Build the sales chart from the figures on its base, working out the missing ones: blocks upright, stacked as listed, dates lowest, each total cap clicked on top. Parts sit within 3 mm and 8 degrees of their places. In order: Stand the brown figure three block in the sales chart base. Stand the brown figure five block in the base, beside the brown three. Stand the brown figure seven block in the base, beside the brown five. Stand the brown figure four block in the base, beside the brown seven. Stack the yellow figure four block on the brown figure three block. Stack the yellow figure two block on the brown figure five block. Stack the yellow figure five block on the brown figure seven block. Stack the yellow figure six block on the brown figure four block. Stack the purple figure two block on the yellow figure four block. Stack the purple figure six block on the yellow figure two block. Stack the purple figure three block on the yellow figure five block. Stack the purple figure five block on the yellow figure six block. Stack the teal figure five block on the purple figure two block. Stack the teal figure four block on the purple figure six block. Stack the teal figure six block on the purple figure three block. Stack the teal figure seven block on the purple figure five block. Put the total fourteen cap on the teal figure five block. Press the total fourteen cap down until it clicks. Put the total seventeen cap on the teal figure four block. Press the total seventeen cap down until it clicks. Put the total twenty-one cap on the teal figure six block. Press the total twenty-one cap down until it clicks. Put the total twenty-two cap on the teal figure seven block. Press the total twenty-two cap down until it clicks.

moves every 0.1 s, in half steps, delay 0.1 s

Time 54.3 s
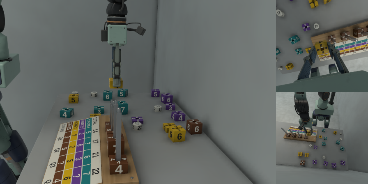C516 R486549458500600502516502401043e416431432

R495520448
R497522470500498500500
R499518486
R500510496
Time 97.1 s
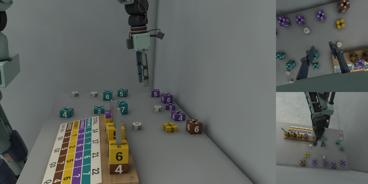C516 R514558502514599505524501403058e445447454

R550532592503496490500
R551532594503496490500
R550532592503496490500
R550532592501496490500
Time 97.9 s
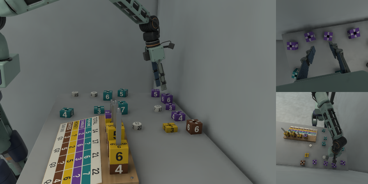C516 R534572540524597509529501404058e458468480

R531518555501498494500
R524512540501498494500
R518508522
R509504513
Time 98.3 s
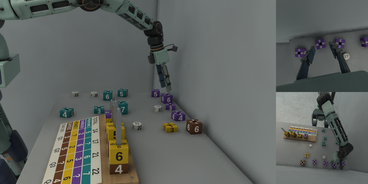C516 R541576553528596510531501405058e460480491

hold
R500500502
hold
hold
R500504500
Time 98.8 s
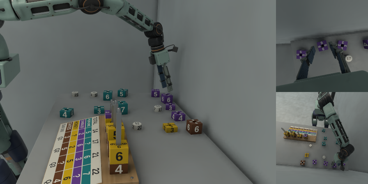C516 R542577555529595510531501405058e459481493

R500512500
R500528500
R500542500
R500548500
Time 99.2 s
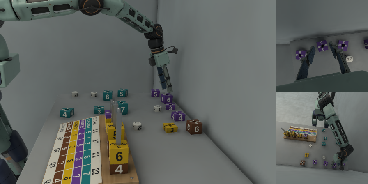C516 R542580555529595510531501405058e460483493

R500546500502500500474
R500530500
R500516498
hold
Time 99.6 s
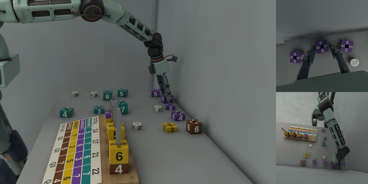C516 R542589555529595511531502405044e460488494

hold
hold
hold
R500498500
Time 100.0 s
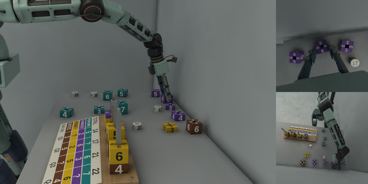C516 R542589555529595511531501405043e460488494

R498492498
R497474494
R495454484
R485436467
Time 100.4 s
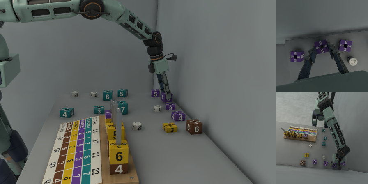C516 R541584553529595511531501405043e460483492

R477428448500502500500e489418443
R469430428e484414429
R462440415498502502500e477418426
R457450405498504502500
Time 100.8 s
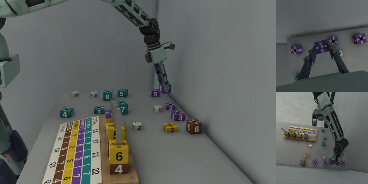C516 R535570539530595510530501405043e456464478

R455460402500504502500
R455468400500504502500
R457472399
R457472397498504502500
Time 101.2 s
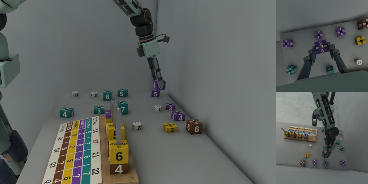C516 R526562517530595510527501404043e447449463

R455474398e452452432
R455474398500504502500
R454474396500504502500
R455472398500504502500
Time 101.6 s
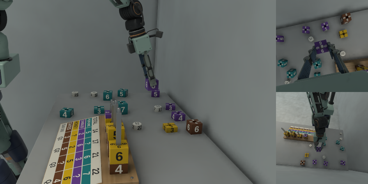C516 R516556495530595509524501403043e435438449

R457474399
R457474399498504502500
R457474397e433476448
R455474400500504500500e431480448
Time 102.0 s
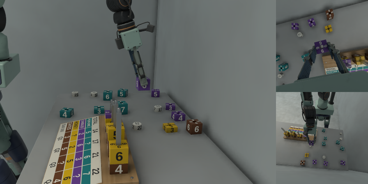C516 R507550473530595508522501402043e421431438

R455474398e429482452
R457474399500504502500e432486458
R457476399e432490460
R457480399500504502500e434494464
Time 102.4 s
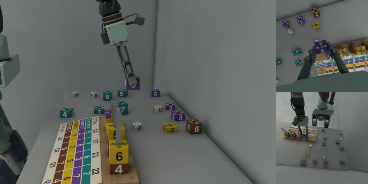C516 R498545454530595508520502402043e409428430

R457484401500504500500e439498465
R462494413e449502470
R467504427498502500500e461506473
R477512448e478508480
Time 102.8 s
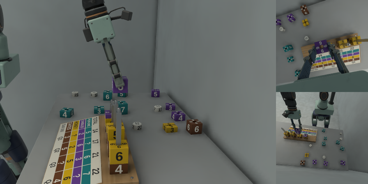C516 R490542434531595507518502402043e396428423

R485516467500502500500
R495514484
R497508494
hold
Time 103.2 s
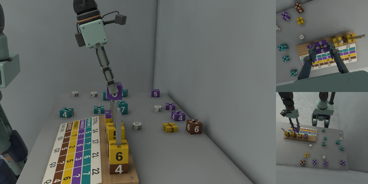C516 R487545428531595507517502401043e393429419

R500500500
hold
hold
R500502500
R500508500
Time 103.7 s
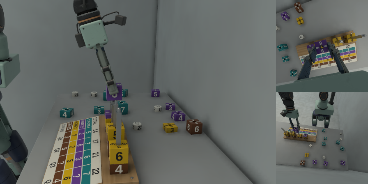C516 R487546427531595507517501401043e393429419

R500518500
R502530500
R500544500
R500554502
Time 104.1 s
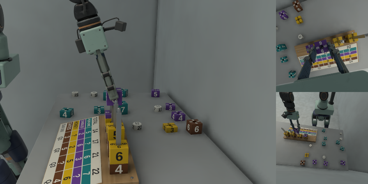C516 R487552428531595507517502401043e396431418

R500562500
R500562500
R500550500
R500536500
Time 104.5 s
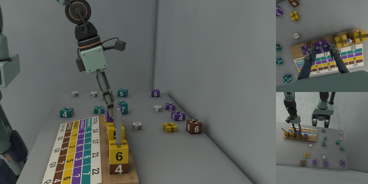C516 R487565428531595507517502401043e404436416

R500522500
R500510500
hold
hold
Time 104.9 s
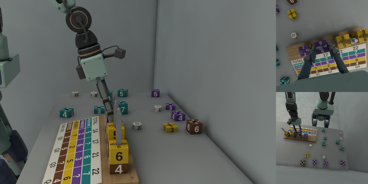C516 R487567428531595507517501401043e406436416

R500502500500500500515
hold
hold
hold
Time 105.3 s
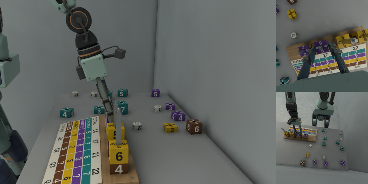C516 R487568428531595506517501401054e406436416

hold
R500498500
R500494500
R500480500
R500462500e476488500
